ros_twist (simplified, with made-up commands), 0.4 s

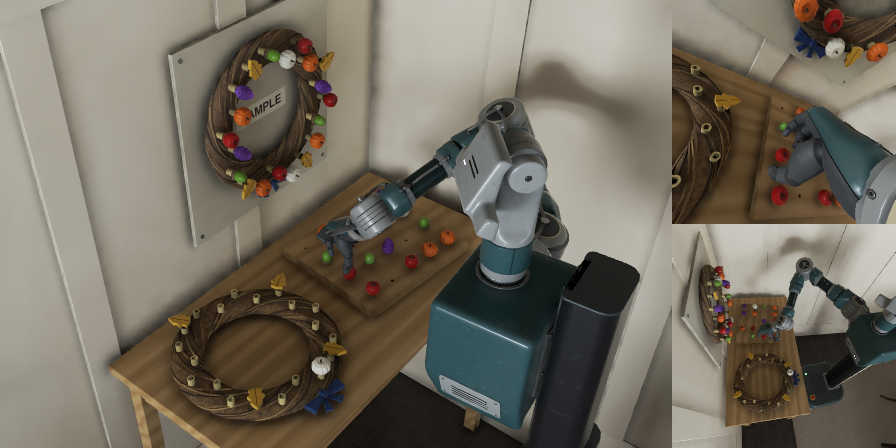R 505 -242 119, 2 0 -100, 89 -46 2, 33, tips 15 14 124, 15 80 125, 6 44 74, -10 40 66, -21 39 59. Base. Camera -247 903 1317, 43 -65 -62, -83 -56 0

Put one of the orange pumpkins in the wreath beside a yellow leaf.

twist: {linear: {x: 0.143, y: -0.224, z: -0.022}, angular: {x: 0.01, y: 0.02, z: 0.04}}
gripper: {position: 0.033}
thumb: {thumb_x: 0.000, thumb_y: 0.000, thumb_z: 0.000}
index: {index_x: 0.000, index_y: 0.000, index_z: 0.000}
middle: {middle_x: 0.000, middle_y: 0.000, middle_z: 0.000}
ring: {ring_x: 0.000, ring_y: 0.000, ring_z: 0.000}
little: {little_x: 0.000, little_y: 0.000, little_z: 0.000}
cmd_vel: {linear: {x: 0.000, y: 0.000}, angular: {z: 0.000}}
